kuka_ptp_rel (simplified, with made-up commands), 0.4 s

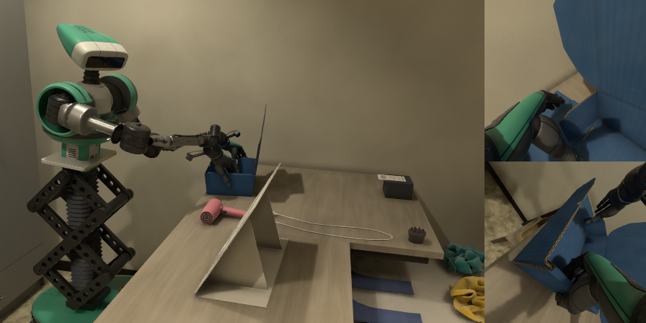R joints 81 8 -91 67 68 -45 -37, 594 105 850, 49 -16 -86, 1 98 -18, 28, tips 15 26 124, 21 70 126, 4 68 125, -12 65 122, -27 67 109. L joints 26 22 -7 94 -17 -86 81, 581 397 855, 33 4 -94, -26 -96 -13, 96, tips 15 12 123, 21 -106 124, 4 -106 125, -13 -107 122, -28 -103 103. Torso joints 258. Base. Camera 985 -1706 1462, -18 95 -27, 98 19 3

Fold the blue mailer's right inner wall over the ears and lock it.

R: PTP_REL {A1 -0.38, A2 0.25, A3 0.42, A4 -0.20, A5 0.97, A6 0.44, A7 -1.16}
R: GRIP(8.1)
R: SET_thumb({thumb_x 0.9, thumb_y 5.8, thumb_z -1.4})
R: SET_index({index_x 0.6, index_y -4.7, index_z -1.2})
R: SET_middle({middle_x 0.0, middle_y -3.1, middle_z -0.6})
R: SET_ring({ring_x 0.0, ring_y -2.3, ring_z 0.0})
R: SET_little({little_x 0.0, little_y -2.7, little_z 0.0})
